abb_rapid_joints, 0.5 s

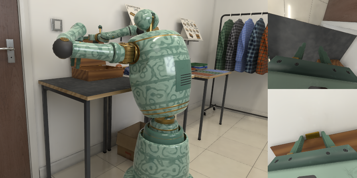R joints 140 3 -128 71 -162 59 94, 811 -35 1111, 100 0 -5, 0 -100 0, 60. L joints 115 77 -73 128 140 -124 5, 452 333 941, 20 -1 -98, 98 0 20, 45. Torso joints 158. Base. Camera -647 1052 1094, 64 -74 -22, -75 -66 4
T_ROB_R: MoveAbsJ [140.3,2.8,-128.1,70.5,-162.2,59.3,94.2], vmax, fine, tool0;
T_ROB_R: g_MoveTo 60.2;
T_ROB_L: MoveAbsJ [114.6,76.9,-73.3,128.4,139.8,-123.8,5.0], vmax, fine, tool0;
T_ROB_L: g_MoveTo 44.9;
Set_torso [158.2];
Set_base [0.0,0.0,0.0];

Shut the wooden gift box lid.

T_ROB_R: MoveAbsJ [139.4,2.4,-127.8,68.4,-161.8,58.1,93.6], vmax, fine, tool0;
Set_base [0.2,0.2,0.0];
